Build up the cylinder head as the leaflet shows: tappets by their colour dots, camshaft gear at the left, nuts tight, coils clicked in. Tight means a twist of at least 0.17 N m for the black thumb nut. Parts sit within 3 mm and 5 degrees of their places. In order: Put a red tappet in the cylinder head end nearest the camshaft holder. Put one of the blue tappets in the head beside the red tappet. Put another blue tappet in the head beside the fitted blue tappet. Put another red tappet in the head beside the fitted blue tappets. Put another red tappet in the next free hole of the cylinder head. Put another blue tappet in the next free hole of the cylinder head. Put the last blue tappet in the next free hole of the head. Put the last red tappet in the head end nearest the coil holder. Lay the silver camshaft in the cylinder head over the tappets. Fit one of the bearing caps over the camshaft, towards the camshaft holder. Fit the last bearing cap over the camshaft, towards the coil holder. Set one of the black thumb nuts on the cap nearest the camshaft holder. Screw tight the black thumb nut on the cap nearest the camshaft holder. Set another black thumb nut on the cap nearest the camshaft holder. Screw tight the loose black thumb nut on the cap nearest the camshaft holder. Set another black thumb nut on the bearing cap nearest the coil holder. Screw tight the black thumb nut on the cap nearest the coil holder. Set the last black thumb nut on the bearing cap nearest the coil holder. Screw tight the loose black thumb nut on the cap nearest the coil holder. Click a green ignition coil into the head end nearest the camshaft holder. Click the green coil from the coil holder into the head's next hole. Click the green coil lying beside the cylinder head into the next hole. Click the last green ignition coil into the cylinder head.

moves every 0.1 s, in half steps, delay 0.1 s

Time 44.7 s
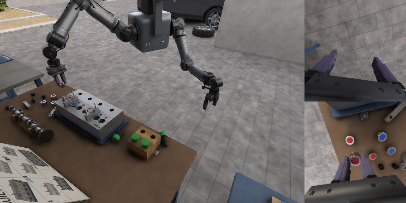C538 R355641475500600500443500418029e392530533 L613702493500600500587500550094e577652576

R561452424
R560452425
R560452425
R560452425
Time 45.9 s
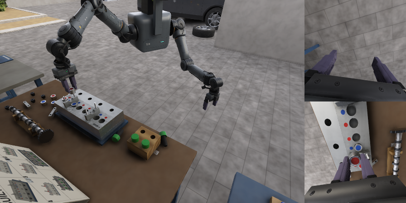C538 R396621425500600500443500418029e419534503 L613702493500600500587500550094e577651576

R517568478
R506552489
R501526496
hold
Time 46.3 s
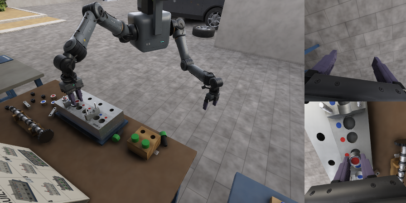C538 R401635419500600500443500418029e420543497 L613702493500600500587500550094e577651576

R499500502
hold
hold
R497508500
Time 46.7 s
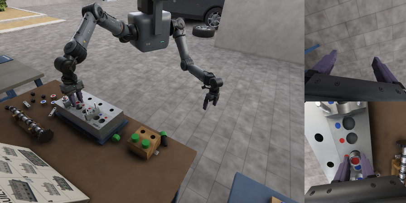C538 R401636419500600500443500418029e419543497 L613702493500600500587500550094e576651576

R497516500
R500518500
R500518500
R500520500
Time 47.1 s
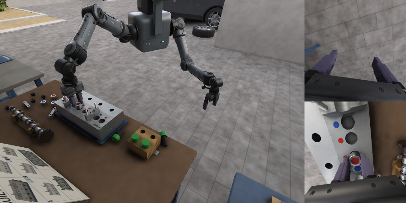C538 R401639419500600500443500418029e419544496 L613702493500600500587500550094e576651576

R500522500
R500514500
hold
hold
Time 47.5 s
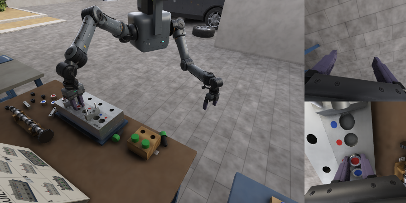C538 R401643419500600500443500418029e418546495 L613702493500600500587500550094e576651576

R500502500500500500511
hold
hold
hold
R499488502
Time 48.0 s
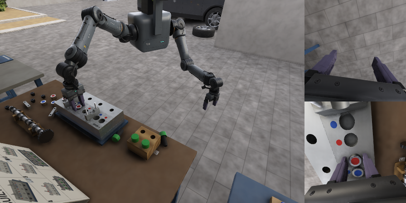C538 R401643419500600500443500418040e418546495 L613702493500600500587500550094e576651576

R499466502
R494444505500500500507
R484426511
R470422522
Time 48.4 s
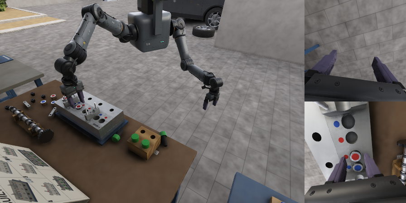C538 R400637419500600500443500418047e419543497 L613702493500600500587500550094e576651576

R451430538
R435456551
R426486559
R424510560e456494534
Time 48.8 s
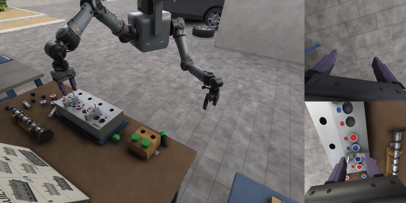C538 R390622427500600499443499418047e416534505 L613702493500600500587500550094e576651576

R425526558
R426538557
R429544556
R429548556
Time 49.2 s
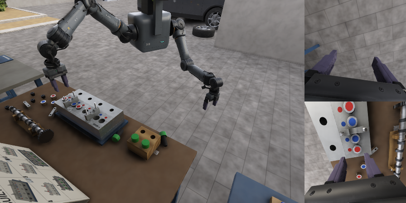C538 R373627440500600500443500418047e406533513 L613702493500600500587500550094e576652576

R430548555
R430548555
R430548555
R430546555
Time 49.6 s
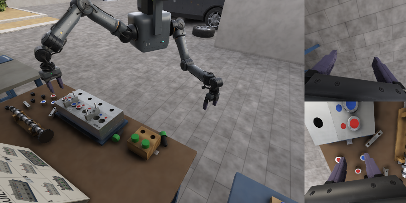C538 R357638452500600500443500418047e397537518 L613702493500600500587500550094e576652576

R430546555
R434548553
R439548549500498500500
R452544536
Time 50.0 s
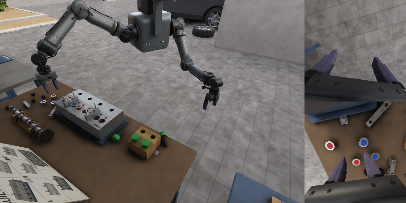C538 R342648464500600500444500417047e389543521 L613702493500600500587500550094e576652576

R471540521
R488530509
R498514503
hold
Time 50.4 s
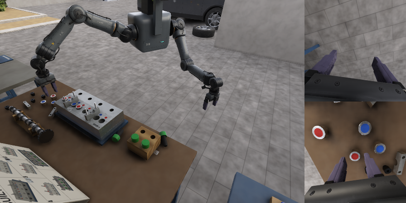C538 R335657470500600500444500417047e385548522 L613702493500600500587500550094e576652576

hold
hold
hold
R500512500
R500522500
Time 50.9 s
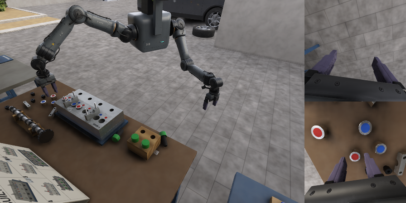C538 R335657470500600500444500417047e385548522 L613702493500600500587500550094e576652576

R502526501
R500522500
R500512500
hold
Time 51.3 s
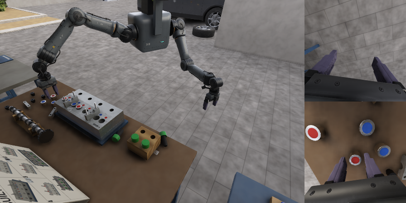C538 R335662470500600500444500417047e384551521 L613702493500600500587500550094e576652576

R500500500
R500500500500502500460
R500500500500502500460
R500500500500500500460
hold
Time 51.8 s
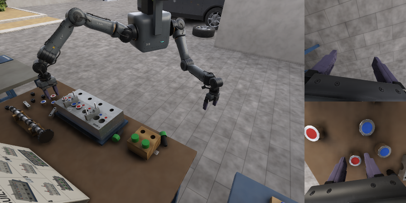C538 R335663470500600500443500418047e384552521 L613702493500600500587500550094e576652576

R500500500500500500464
hold
R500496500
R500478500
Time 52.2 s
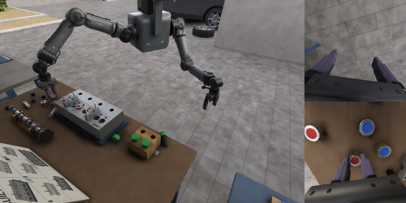C538 R335663470500600500444500417029e384552521 L613702493500600500587500550094e576652576

R500452500
R498426499
R498410499
R501404498
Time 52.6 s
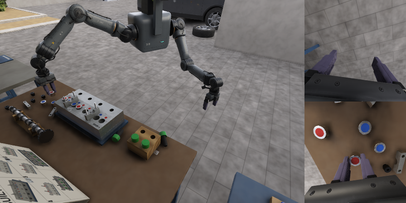C538 R335653470500600500444500417029e386546523 L613702493500600500587500550094e576652576

R502410501
R500430500e516472512
R500452500e510484507
R500476500e504492501
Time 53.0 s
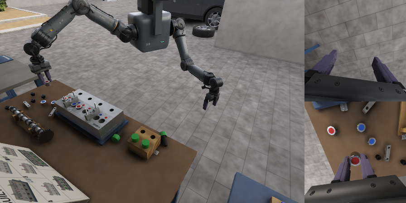C538 R335634470500600500444500417029e391536526 L613702493500600500587500550094e576652576

R500492500
hold
hold
B499499501
B492495501
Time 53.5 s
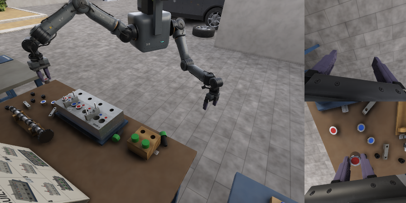C538 R335631470500600500444500417029e392535526 L613702493500600500587500550094e576652576

B478489500
B465483499
B459480499
B461480500
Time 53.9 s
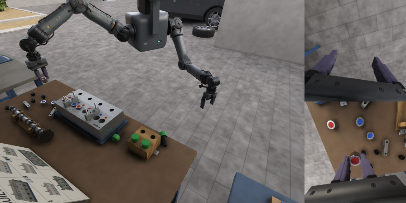C538 R328631475500600500444500417029e384535531 L606701498500600500587500550094e569652581

B471485500
B485492500
B497499507
B502501521
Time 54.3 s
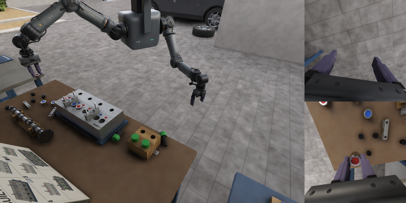C538 R314631484500600500444500417029e371535540 L591702507500600500587500550094e556652589

B502501538
B500500552
B500500560
B500500562
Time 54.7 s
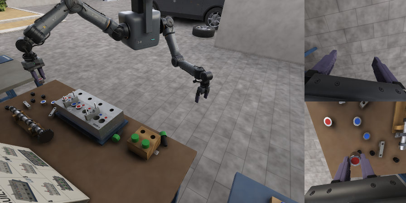C538 R330631467500600500453500412029e380535529 L604702519500600500581500559094e559652598

B500500558
B499500547
B499500531
B500500514
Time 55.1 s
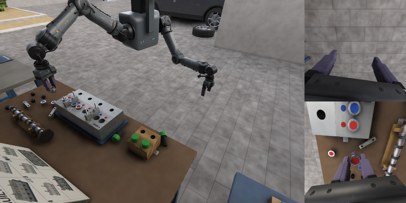C538 R359631444500600500469500405029e397535513 L619702543500600500569500572094e561652612

hold
hold
hold
hold
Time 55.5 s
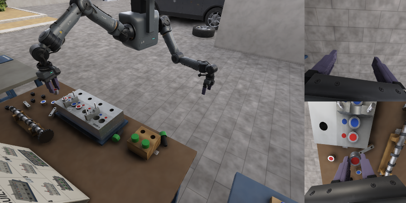C538 R363631441500600500471500404029e400535511 L621702546500600500568500574094e561652614

hold
hold
hold
hold
R517488491500504500500
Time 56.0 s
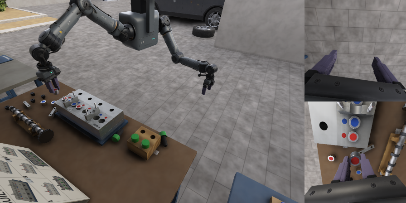C538 R363631441500600500471500404029e400535511 L621702546500600500568500574094e561652614

R537476478500506500500
R555464464500510500500
R569456457500512500500
R577456453500514500500
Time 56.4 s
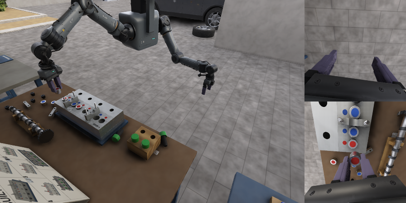C538 R370626436500600500467500406029e403533510 L621702546500600500568500574094e561652614

R581464451500514500500
R583486451500514500500
R585510449500516500500
R582532449500516500500
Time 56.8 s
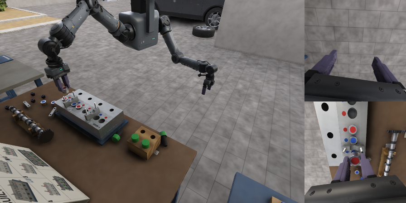C538 R388619426500600500457500410029e413533505 L621702546500600500568500574094e561652614

R578544451498514499500
R571550457498512499500
R562550462498512499500
R540546475
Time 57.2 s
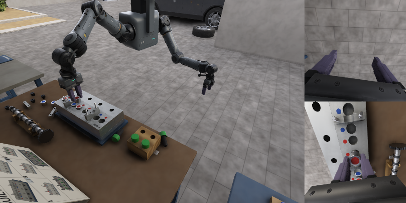C538 R405628415500600500447500415029e420541496 L621702546500600500568500574094e561652614

R520538487500504500500
R506522495
hold
hold
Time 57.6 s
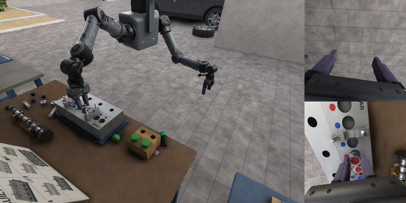C538 R411636412500600500443500418029e422546492 L621702546500600500568500574094e561652614

hold
hold
hold
R499498502
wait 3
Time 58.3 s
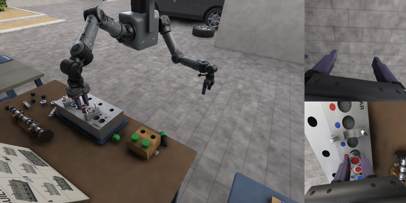C538 R411636412500600500443500418029e422546492 L621702546500600500568500574094e561652614

R497508500
R497516500
R499518502
R500518500
R500522500
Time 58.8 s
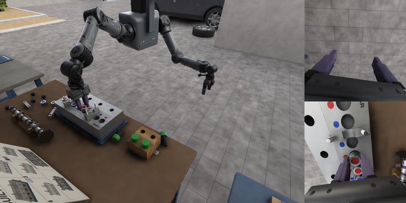C538 R411639412500600500443500418029e422547492 L621702546500600500568500574094e561652614

R499524502
R499516502
hold
hold
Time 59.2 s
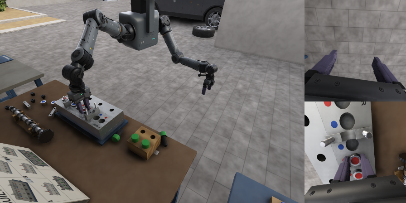C538 R411643412500600500443500418029e421549491 L621702546500600500568500574094e561652614

R497500500500500500511
hold
hold
hold
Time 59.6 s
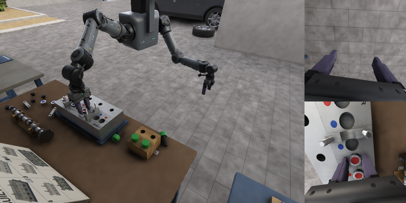C538 R411643412500600500443500418040e421549491 L621702546500600500568500574094e561652614

R500496500500500500507
R496478502
R488456506
R465444516
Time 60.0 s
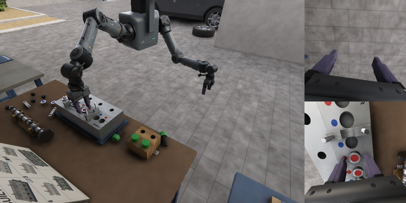C538 R410640412500600500443500418047e421548492 L621702546500600500568500574094e561652614

R442442529
R428442538
R421448540
R416466544
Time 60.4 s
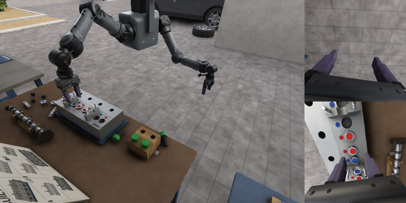C538 R397627419500600500443500418047e416540498 L621702546500600500568500574094e561652614

R412482546
R412508546e456500524
R413530544e453512519
R416542544e455516516
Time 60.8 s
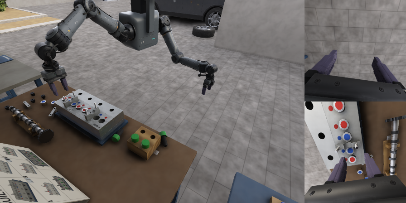C538 R377625429501600500443500418047e407537505 L621702546500600500568500574094e561652614

R417544542e456520514
R417546542
R417546542
R417546542
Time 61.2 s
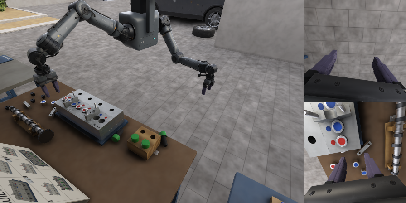C538 R359635438501600500444501417047e397541508 L621702546500600500568500574094e561652614

R415546541
R415546541
R417546542
R424546540
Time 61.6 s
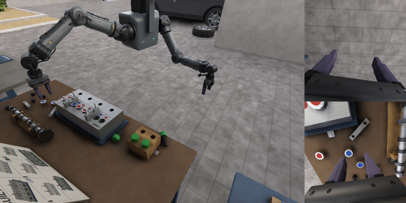C538 R340646447501600500444501417047e389548510 L621702546500600500568500574094e561652614

R433546534
R455544523
R477538510
R493522502
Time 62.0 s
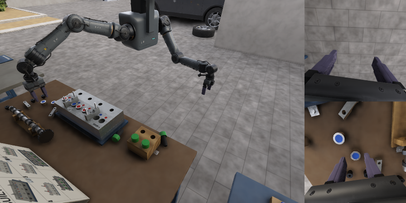C538 R328656454501600500444501417047e382558511 L621702546500600500568500574094e561652614

hold
hold
hold
R500510500
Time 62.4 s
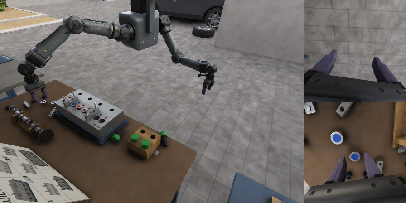C538 R327657454500600500444500417047e382560511 L621702546500600500568500574094e561652614

R500522500
R502526501
R502522501
R501512498499498502500
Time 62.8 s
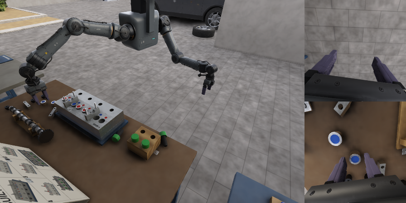C538 R327662454500600500443500417047e381562510 L621702546500600500568500574094e561652614

hold
R500500500500500500500
R500500500500500500460
R500500500500500500460
R500500500500500500460
